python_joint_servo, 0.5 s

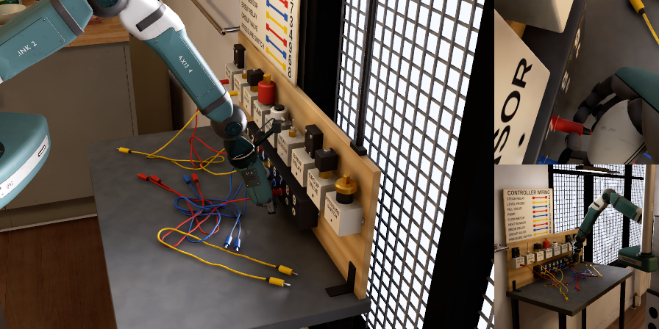R joints -23 51 97 12 113, 609 265 51, 23 70 -67, 21 -71 -67, 4, tips 16 33 107, 19 60 107, 6 44 63. Torso joints 732. Base. Camera 722 -908 808, -13 86 -50, 99 14 0
arm.servo_j([-0.408, 0.898, 1.698, 0.203, 1.967])
arm.gripper.move(0.004)
arm.move_thumb(0.016, 0.033, 0.107)
arm.move_index(0.019, 0.060, 0.107)
arm.move_middle(0.006, 0.044, 0.063)
torso.move(0.732)
base.move(0.000, 0.000, 0.000)

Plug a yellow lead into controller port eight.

arm.servo_j([-0.299, 0.788, 1.933, -0.059, 1.794])
arm.gripper.move(0.020)
arm.move_thumb(0.016, 0.023, 0.106)
arm.move_index(0.017, 0.072, 0.107)
arm.move_middle(0.006, 0.043, 0.074)
base.move(0.000, 0.000, 0.001)
